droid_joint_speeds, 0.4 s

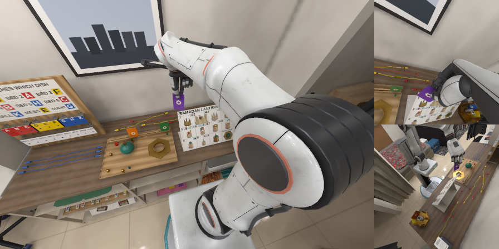R joints -10 -6 104 -43 64 29, 593 33 1196, -1 1 -100, 89 -45 -2, 0, tips 21 56 176, 33 74 178, 9 75 177, -15 61 80, -31 59 72. Torso joints 531. Base. Head -15 48. Camera 17 136 1596, 65 -17 -74, -26 -97 0

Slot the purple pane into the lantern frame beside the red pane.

[0.60, -0.21, 0.20, 0.25, -0.21, -0.34, 1.00, 0.000, 0.000, 0.000, 0.000, 0.000, 0.000, 0.000, 0.000, 0.000, 0.000, 0.000, 0.000, 0.000, 0.000, 0.000, 0.000, 0.000, 0.000, 0.000, 0.00, 0.00]
